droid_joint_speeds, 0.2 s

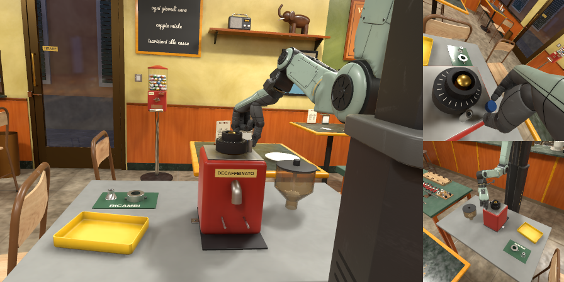R joints -13 6 101 24 -79 -39, 544 206 244, 0 0 -100, 59 81 0, 18, tips 19 31 148, 20 82 150, 8 54 87, -13 48 80. Torso joints 835. Camera -325 216 418, 97 11 -21, 12 -99 5

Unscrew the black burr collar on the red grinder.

[0.00, 0.02, 0.07, -0.01, -0.08, 0.04, 0.84, 0.000, 0.000, 0.000, 0.000, 0.000, 0.000, 0.000, -0.004, 0.006, 0.000, 0.000, 0.000, 0.000]
